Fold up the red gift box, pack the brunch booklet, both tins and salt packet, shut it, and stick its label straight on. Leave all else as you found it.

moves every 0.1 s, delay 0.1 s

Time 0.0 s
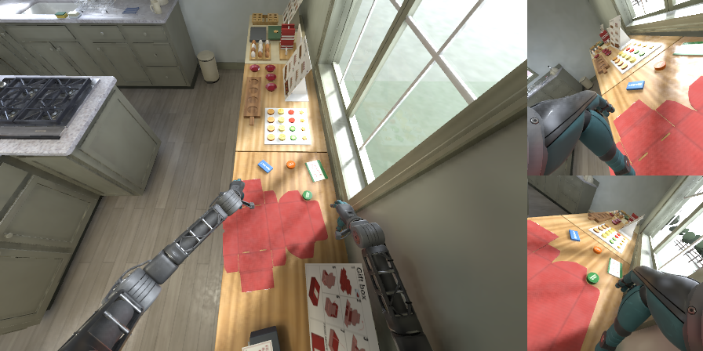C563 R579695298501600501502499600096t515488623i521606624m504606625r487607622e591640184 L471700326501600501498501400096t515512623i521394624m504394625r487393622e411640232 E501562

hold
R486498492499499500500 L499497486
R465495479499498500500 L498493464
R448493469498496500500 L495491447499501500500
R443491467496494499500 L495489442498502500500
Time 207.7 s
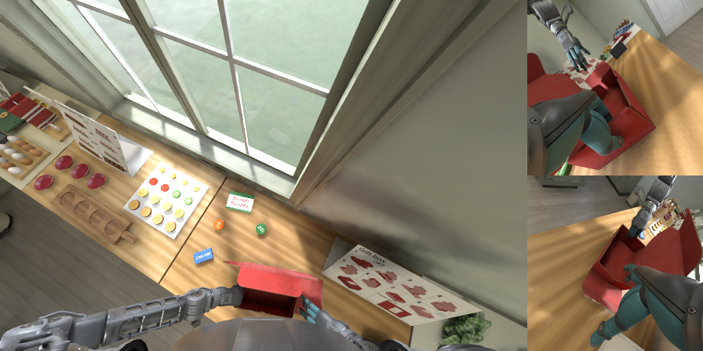C569 R559700185535593510410531530096t526496625i527643597m504636616r482645597e635592180 L472729200517597519402514514000t515467623i517448625m507455563r490457555e377621194 E500569

Rt493492499i495487514m499468510r501473519
Rt493491498i490464526m500422494r504422517
Rt493493498i490469521m502415455r507402479
Rt495497499r507430451
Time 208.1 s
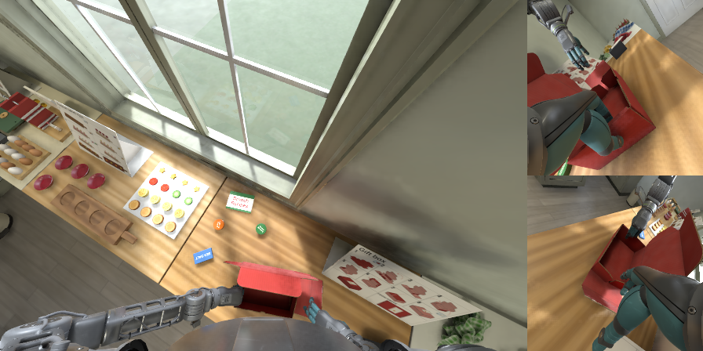C569 R559700185536593510410531530082t518489623i517614620m504557607r487565612e635592180 L472729200517597519402514514000t515467623i517448625m507455563r490457555e377622194 E500569

Ri498492503
hold
Rm500500498r500499494
Ri500499501r500500496
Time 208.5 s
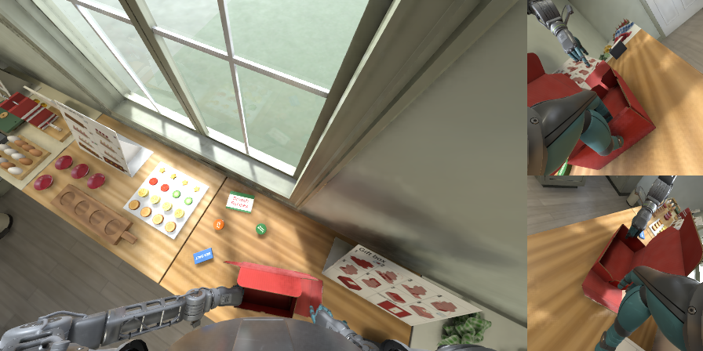C569 R559700185535593510410531530072t515488623i515606623m506543575r491540570e635592180 L472729200517597519402514514000t515467623i517448625m507455563r490457555e377622194 E500569

hold
Rt500502501i500496502r500501498
R504501499499504504500t500511501i499488502
R510503499498508509500t500511501i500489501
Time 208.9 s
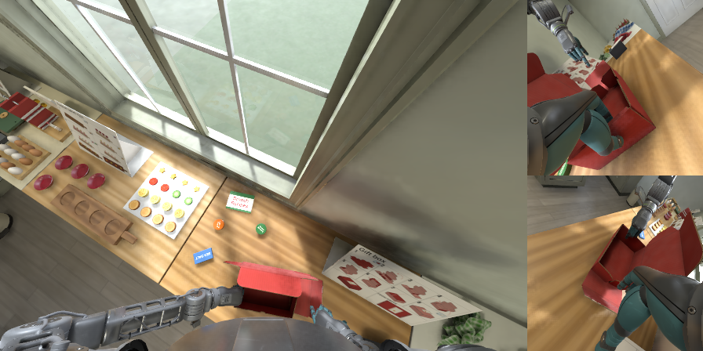C569 R559700185535593510410530531069t515490624i515603625m506544574r490540566e635593180 L472729200517597519402514514000t515467623i517448625m507455563r490457555e377622194 E500569

R514504499497511513500t500513500i500487500e509485518
R514505499497512514500t500512500i500489500e508487519
R514505499497512514500t500513500i500488500e506489515
R513504499497512514500t500504500i500497500e505490512
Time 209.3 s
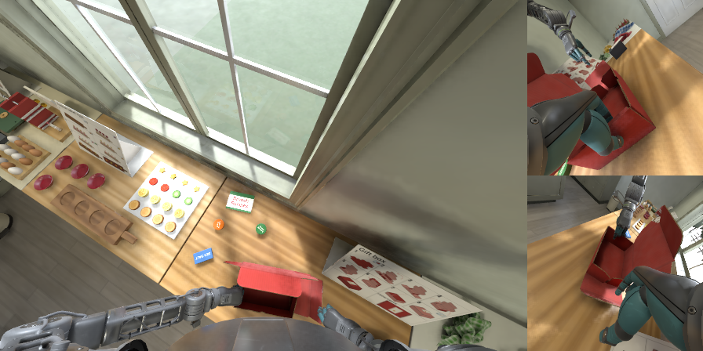C569 R564703184515599501412513546040t515508624i515584625m506544574r490540566e639586187 L472729200517597519402514514000t515467623i517448625m507455563r490457555e377622194 E500569

R513504498497512514500t501513499i501489499m500500498r500500499e503494510
R513505498497512514500t500504500i500495500m501500500r499500500
R512506499497512514500t500503500m500500501
R512506498497511514500t500507499i500492499m500500499
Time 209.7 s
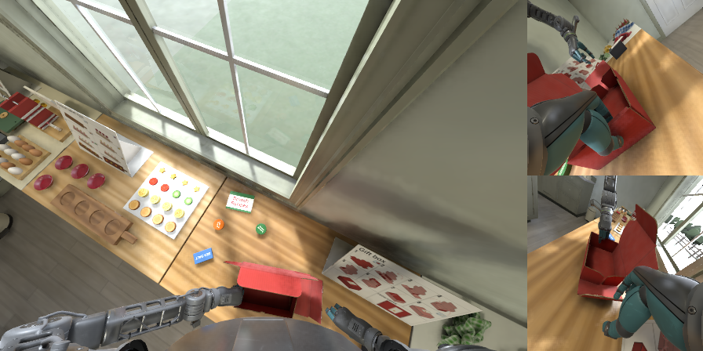C569 R569705183497600496419500559029t515516624i515577625m506543574r490540566e640584190 L472729200517597519402514514000t515467623i517448625m507455563r490457555e377622194 E500569

R509508498497511514500t499500500i500501500m499500500
R506512499497510514500t500499500r501500500 Lt502481494i504519491
R501518499498509513500m500500501
R497523499499508512500
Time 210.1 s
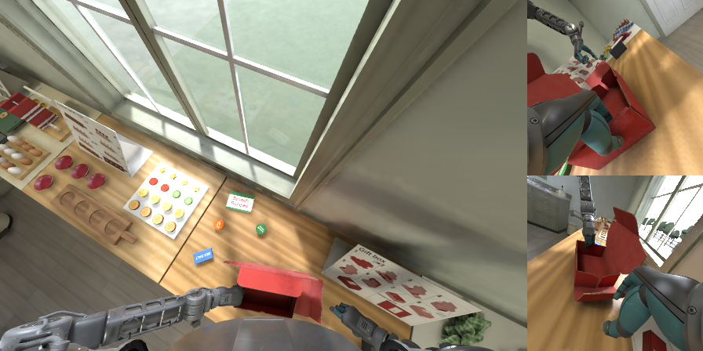C569 R571710182474596495432485572029t515517624i515578625m506543574r490540566e638589188 L472729200517597519402514514000t515467623i517449625m507455563r490457555e377621194 E500569

R494526499500508511500
R493527499500507510500
R492524499500505509500e486533504
R494519500500504507500e489531520
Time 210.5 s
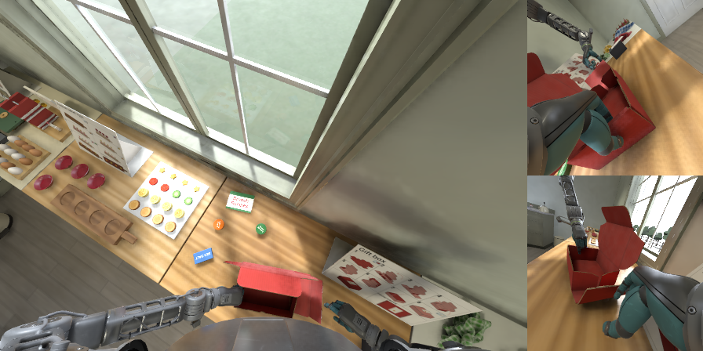C569 R568720182460592498441476578029t515516624i515578625m506543574r490540566e633600183 L472729200516597519402514514000t515467624i517448625m507455563r490457555e377622194 E500569

R496516502500504506500e489530527
R496515499500503505500e487529529
R498511501500502503500e489521523
Re495508511
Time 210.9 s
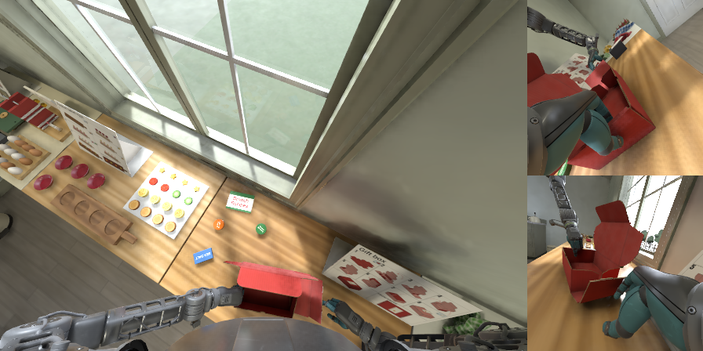C569 R566727182452588501448471580029t515516624i515578625m506543574r490540566e628613193 L472728200517597519402514514000t515467624i517448625m507455563r490457555e377621194 E500569

hold
hold
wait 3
R501500499
hold
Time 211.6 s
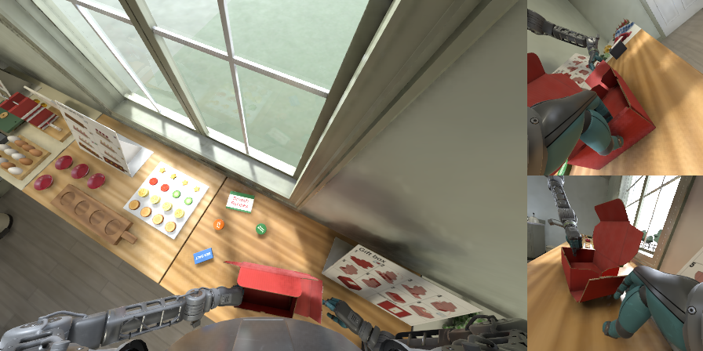C569 R566727182452588501449471581029t515516624i515578625m506543574r490540566e627615196 L472729200517597519402514514000t515467624i517448625m507455563r490457555e377622194 E500569

hold
R498500500
R492501501
R485502503
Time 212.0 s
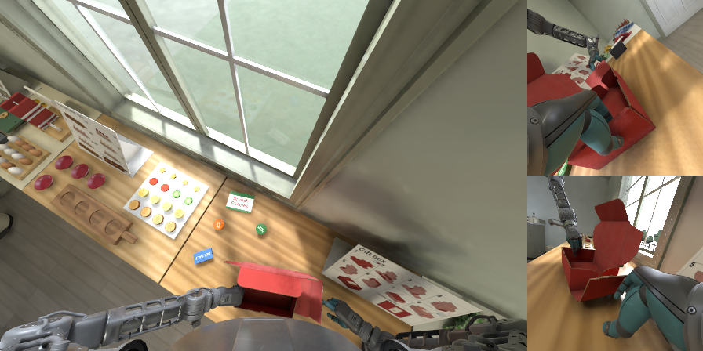C569 R566727182452588500449471581029t515516624i515578625m506543574r490540566e626615196 L472729200517597519402514514000t515467624i517448625m507455563r490457555e377622194 E500569

R481502503500501500500
R481499503501502500500
R482493502502504501500
R483489501503507501500
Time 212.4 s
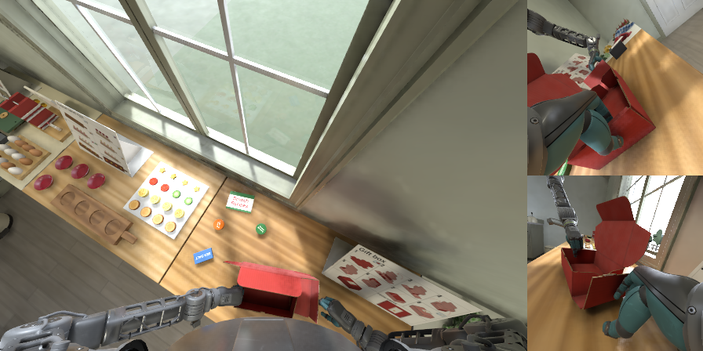C569 R559728183452588502450471581029t515516624i515577625m506543574r490540566e625617195 L472729200517597519402514514000t515467624i517448625m507455563r490457555e377622194 E500569

R481488501504508500500
R479489501506508499500
R478490501507508499500
R478492501508509498500
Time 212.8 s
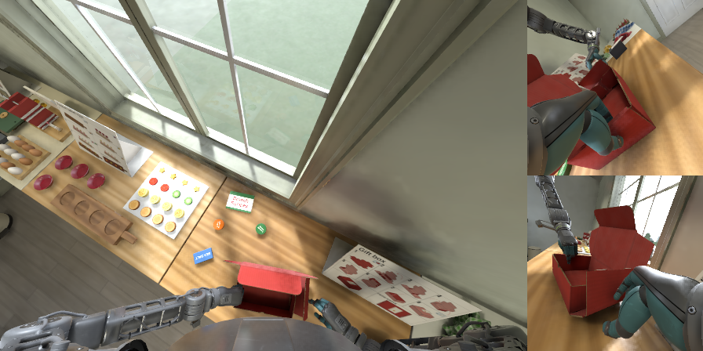C569 R553722188452587512459465584029t515516624i515576625m506543574r490540566e626617196 L474728205517597519402514514000t515467624i517448625m507455563r490457555e378621199 E500569

R478495501510509496500i500503501
R478497501512508495500i499503501
R478498501512507494500
R479498502512505493500
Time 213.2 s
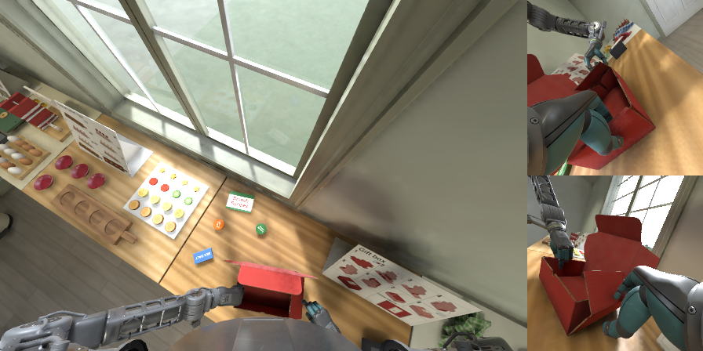C569 R543720185459586531468455583030t515516624i515578626m506543574r490540566e618623185 L472729200516597519402514514000t515467624i517448625m507455563r490457555e377622194 E500569

R480500502510500493500
R481501502508494492500
R484502502505490491500
R486502503503488490500i501499499
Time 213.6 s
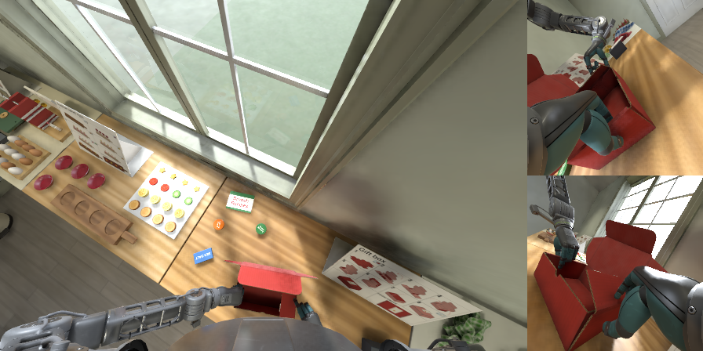C569 R533720186469584544460446574030t515516624i514580626m506543574r490540566e611628181 L472729200516597519402514514000t515467624i517448625m507455563r490457555e377622194 E500569

R490503503501487489500i501498499
R492504502499486489500
R495504502498485489500i501498500
R497504503497485488500
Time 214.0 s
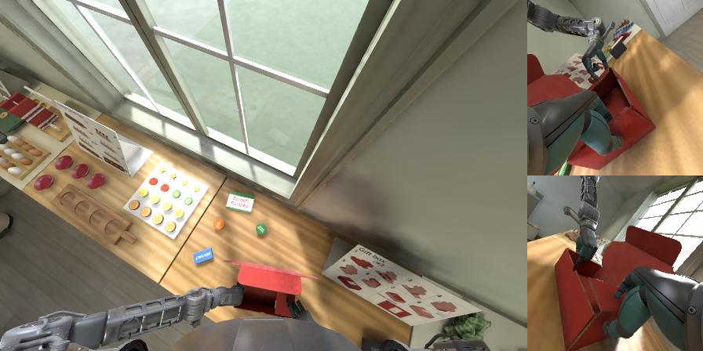C569 R530721187474588541441452565030t515516624i514579625m506543574r490540566e613627184 L472729200517597519402514514000t515467624i517448625m507455563r490457555e377622194 E500569

R498504503496486487500i501498500
R498503503497487487500
R500503503497487487500i501498500
R501503503497487486500
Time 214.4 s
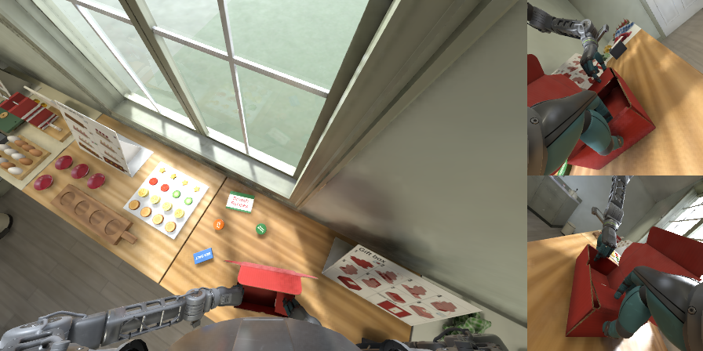C569 R529722188483593532421468552030t515516624i515578625m506543574r490540566e617624187 L472729200517597519402514514000t515467624i517448625m507455563r490457555e377622194 E500569

R501503503497488486500
R500503502497488486500i501498500e504498505
R501503502497487486500i500498501
R501502503497488487500
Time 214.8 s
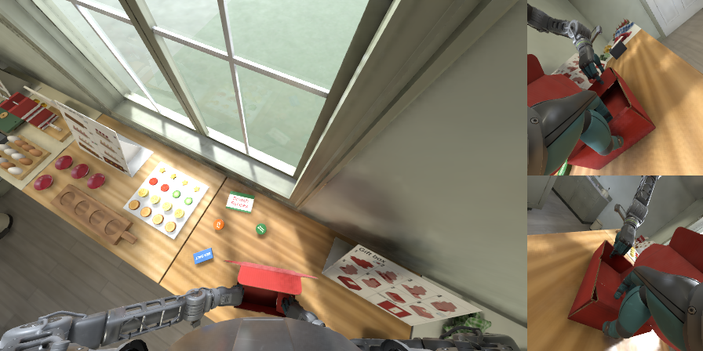C569 R529723189498597526408488537030t515516624i515578625m506543574r490540566e620622189 L472729200517597519402514514000t515467624i517448625m507455563r490457555e377622194 E500569

R501502502498493492500
R500501501
hold
R501501500500500499500
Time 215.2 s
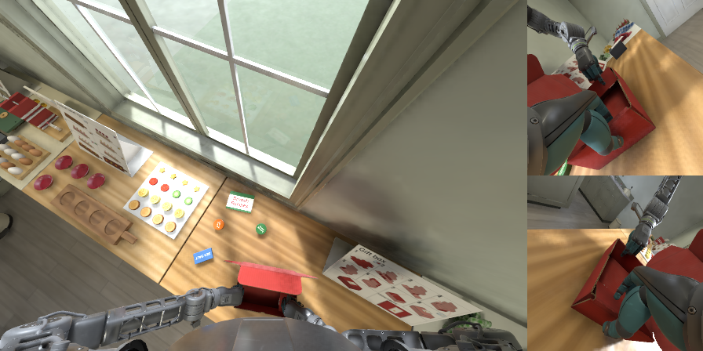C569 R530724189506597523404500527029t515516624i515577626m506543574r490540566e620622190 L472728200517597519402514514000t515467624i517448625m507455563r490457555e377621194 E500569

hold
Ri500500499
R500501500t500504500i500498499
R500502501498499496500i500499500 Lt503480493
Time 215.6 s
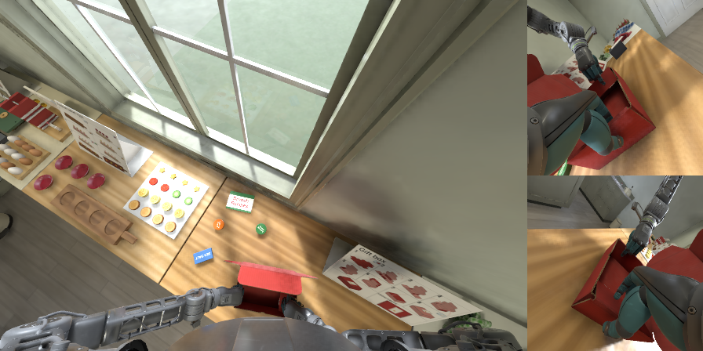C569 R530724189507597523404500527029t515516624i515577625m506543574r490540566e620622190 L472728200517597519402514514000t515467624i517448625m507455563r490457555e376621194 E500569

R499503501497499492500t500504500i500500501
R499503501497499490500t500504500i501500500
R499503501496498489500
R499503502496498490500t500503501
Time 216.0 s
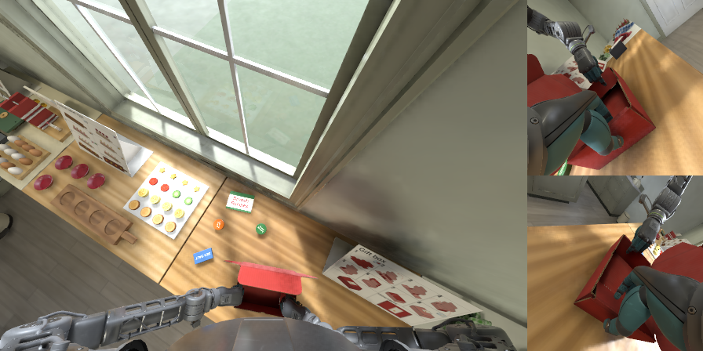C569 R530725190517597520404512525024t515521624i515578625m506543574r490540566e619624191 L472728200517597519402514514000t515467624i517448625m507455563r490457555e377621194 E500569

R499503501496498490500t500503500
R499503501496498490500t500504500
R499502501496499490500t500504500
R501502500t500504500
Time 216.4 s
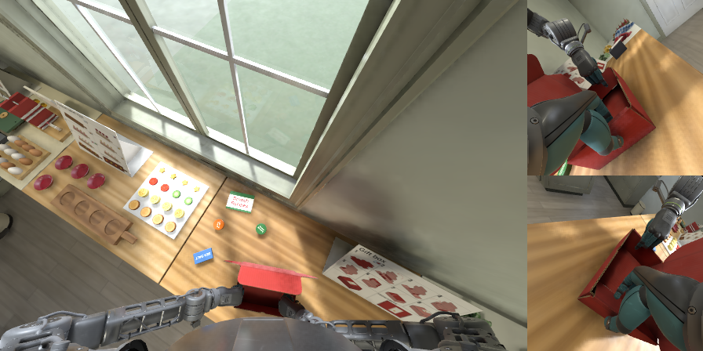C569 R530725190531594514406528521020t515525624i515578625m506543574r490540566e615628193 L472728200516597519402514514000t515467624i517448625m507455563r490457555e377621194 E500569

Rt500504500
R503501500500500499500t500504500
R502501500t500504500i499500500
R502502500
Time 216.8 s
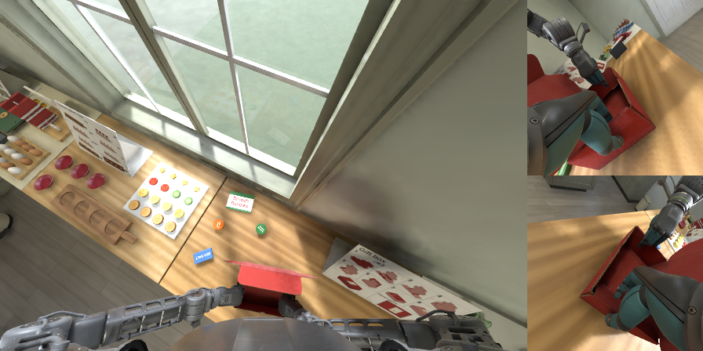C569 R530726190534593513407531521016t516530625i515579625m506543574r490540566e614629194 L472728200517597519402514514000t515467624i517448625m507455563r490457555e377621194 E500569

R502502500t500503500
R503501500t500505499i501494500
Rt500506498i501492500m500500498r500500499
Rr500500498
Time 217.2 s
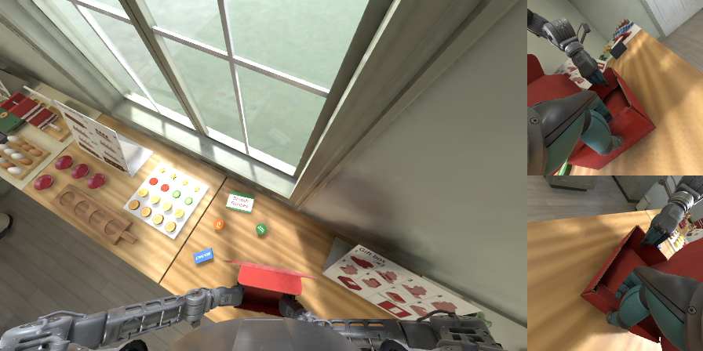C569 R531726190534593513407531521012t516534624i515579625m506543574r490540566e614629194 L472728200517597519402514514000t515467624i517448625m507455563r490457555e377621194 E500569

Ri501492499m500500497
Rt500505499i501492499r500500498
Rt500506499i501491499m500500498
R501500500500500501500t500507498i500491499r500500498
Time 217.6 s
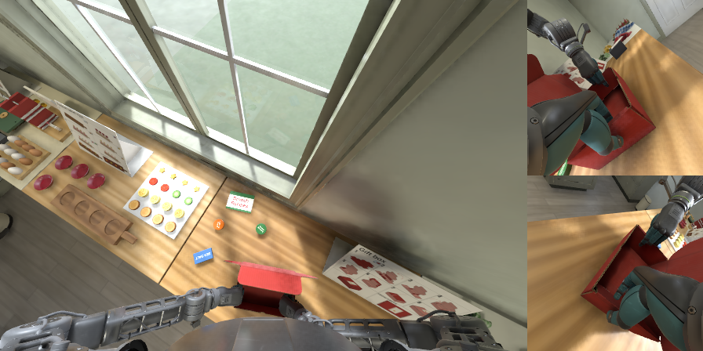C569 R531726190534593513407531521009t516535624i515576625m506544571r490541563e614628194 L472728200517597519402514514000t515467624i517448625m507455563r490457555e377621194 E500569

R502500500502500506500t501508497i501489498m500500499
R503500500503500512500t501510497i501488498m500500499
R503500500503500515500t501511497i502488498m500500499r500501499
R503501499503500516500t500512496i501488498m500500498e511488497
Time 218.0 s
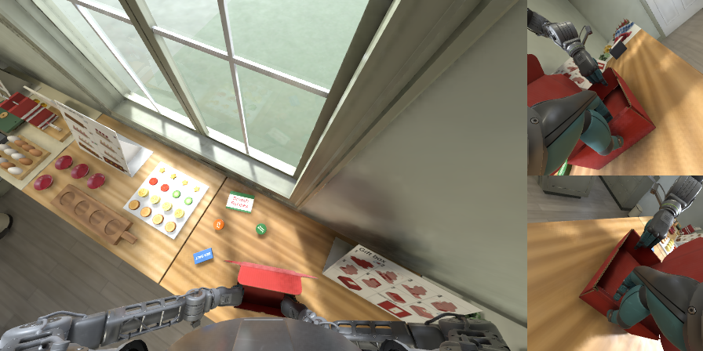C569 R531726190523596516404519521006t516537623i515572625m506544570r490541562e617626193 L472728200517597519402514514000t515467624i517448625m507455563r490457555e377621194 E500569

R503501499504500516500t500513496i501488498r500501499
R502501499504500515500t501514495i501487497
R502502499503500515500t502515495i502486497r500500499
R502502499503500516500t503516494i502485496m500500499
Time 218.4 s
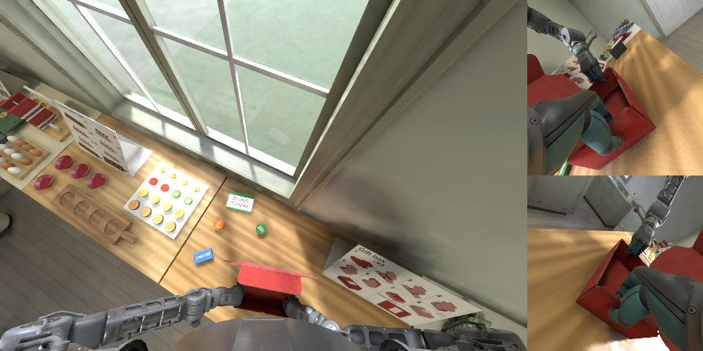C569 R534725194501598521402496522003t515539623i515570625m506544568r490542561e623620195 L474728205517597519402514514000t515467624i517448625m507455563r490457555e378621199 E500569

R502502499503500516500t503517494i502484496r500500499
R501502499503500515500t503516494i502482495
R499501499502500510500t504516494i503481495m500501499r499500499
Rt504516493i503479494
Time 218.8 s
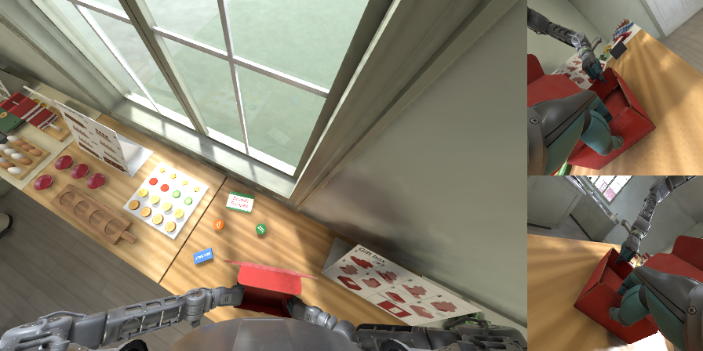C569 R533727189480595526406474521000t514542622i515570625m506544567r490542560e622620192 L472729200516597519402514514000t515467624i517448625m507455563r490457555e376621194 E500569

Rt505517492i503479493r500500499
Rt505519492i503478493m500500499r500501499
hold
Rt505520491i503476492m500500499r500501499
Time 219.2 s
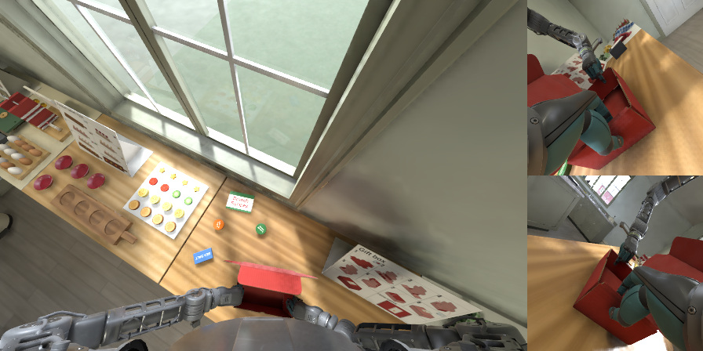C569 R533727189479594526406473521000t515542622i516569625m506544566r490542558e622620193 L472729200516597519402514514000t515467624i517448625m507455563r490457555e376621194 E500569

Rt505521490i502475491m500500499r500500499
R498501499500500502500t505518493i502478493m500500498r500500498
R499501500501500505500t505513495i502483495
R500501500502500507500t505510497i502487497m500501498
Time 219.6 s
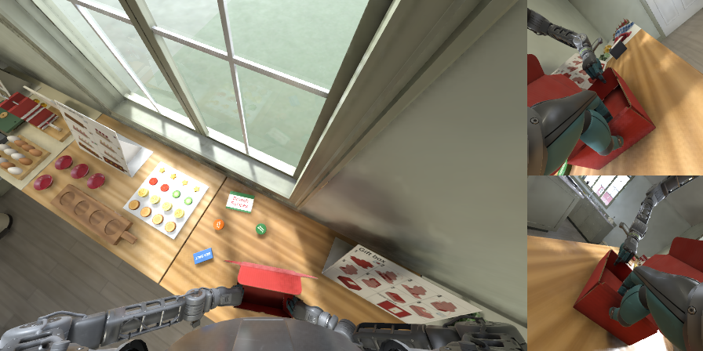C569 R533727189477594526406472521000t514542622i515569625m506544564r490543557e622621194 L472729200516597519402514514000t515467624i517448625m507455563r490457555e376621194 E500569

R500501500502500508500t505507498i502489497
R499502500501500506500t504505499i501491498
R499504500t505504499i501492498
R499507499500500502500t504503499
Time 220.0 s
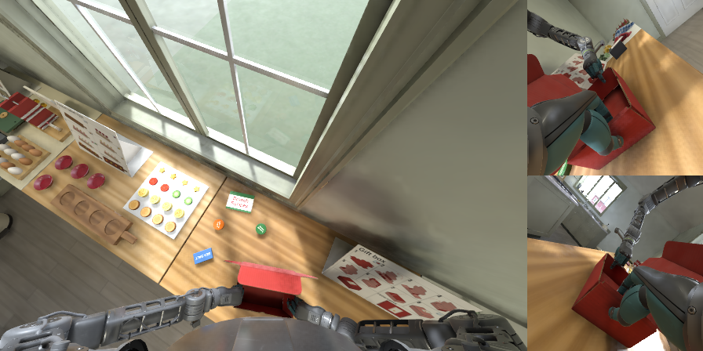C569 R533727189469591528409463520001t515541623i515570625m506545562r490543556e621622196 L472729200516597519402514514000t515467624i517448625m507455563r490457555e376621194 E500569

R499508500500500502500i501493498
R499509500500500502500t503503499
R500511500t500504499i501493499
R500511500500500500500
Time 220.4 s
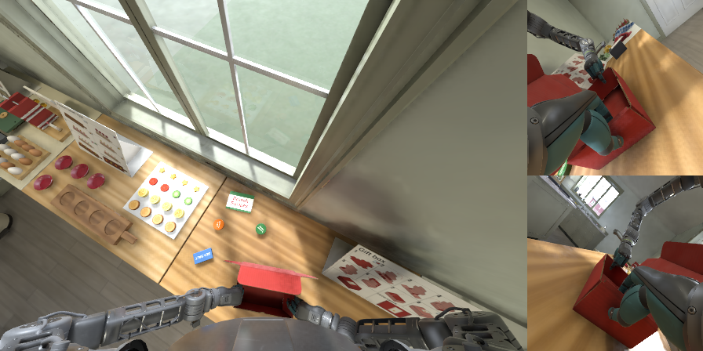C569 R535727194466590528411460520003t515540623i515571624m506546562r490543556e622623201 L474728205516597519402514514000t515467624i517448625m507455563r490457555e378621199 E500569

Rt501504499
R500511500500500499500i501493499
hold
Rt501503499i501494499
R499511500499500498500t500501500i500497500m500499500
R498512500499500497500t500499500i500501500m500500501
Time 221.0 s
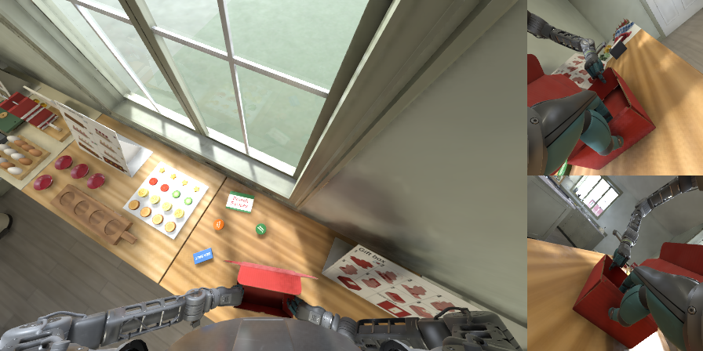C569 R535727193465589529411459520003t515541623i515571625m506547562r490543556e621623202 L474728205516597519402514514000t515467624i517448625m507455563r490457555e378621199 E500569

R498512500499500496500t500497500i500503500
R497512500t500496500i500504500m500500501
R497513501499500496500t500485501i500505500m500500502r500499503
R496513501499500495500t501485501i501504500m500498506r500498506
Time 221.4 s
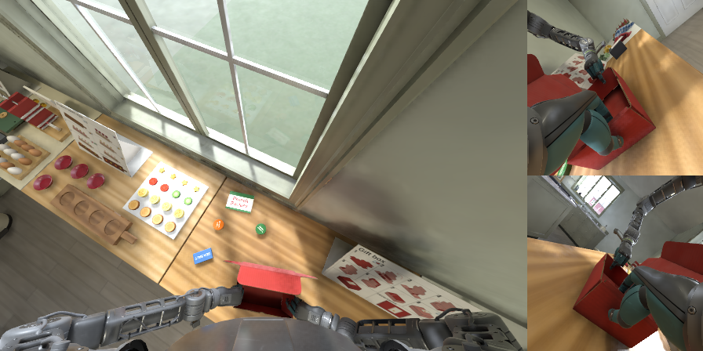C569 R534727193467590529410461520009t514538623i514576625m507547562r490543556e622623201 L474728204516597519402514514000t515467624i517448625m507455563r490457555e378621199 E500569

R496513501499500495500t501488501i501503500m499497510r500498506
R495513501498500495500i501502500m499497515r500499506
R494514501498499495500t500497500m499498513
R493515502499499495500m499500513r500500503
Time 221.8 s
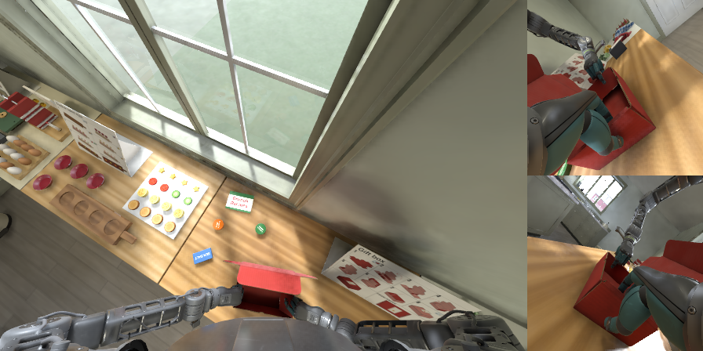C569 R535727193471592528409465521025t515523624i515582625m507543564r490540563e622622200 L474728204516597519402514514000t515467624i517449625m507455563r490457555e378620199 E500569

Rt500499500i500498500m499501513
R494512502499500497500i500495500m499502513
Ri500492500m499503513
Ri500493500m499504513
